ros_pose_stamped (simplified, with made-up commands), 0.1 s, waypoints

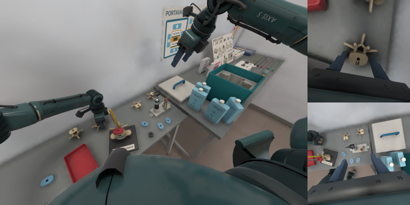R 483 -252 375, 37 19 -91, 44 -90 -1, 66. L 533 180 21, -1 16 -99, 99 14 1, 66. Base. Camera 106 -23 564, 67 -20 -72, -29 -96 0
right_pose: {position: {x: 0.4833, y: -0.2521, z: 0.3750}, orientation: {x: -0.953, y: -0.218, z: -0.205, w: 0.050}}
right_gripper: {position: 0.0662}
left_pose: {position: {x: 0.5330, y: 0.1802, z: 0.0206}, orientation: {x: -0.652, y: -0.754, z: -0.057, w: 0.055}}
left_gripper: {position: 0.0661}
base: {forward: 0.0000, left: 0.0000, turn_left: 0.000}

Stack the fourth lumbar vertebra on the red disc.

right_pose: {position: {x: 0.4828, y: -0.2516, z: 0.3750}, orientation: {x: -0.953, y: -0.217, z: -0.206, w: 0.049}}
left_pose: {position: {x: 0.5332, y: 0.1788, z: 0.0206}, orientation: {x: -0.637, y: -0.740, z: -0.144, w: 0.159}}
base: {forward: 0.0006, left: -0.0003, turn_left: 0.000}
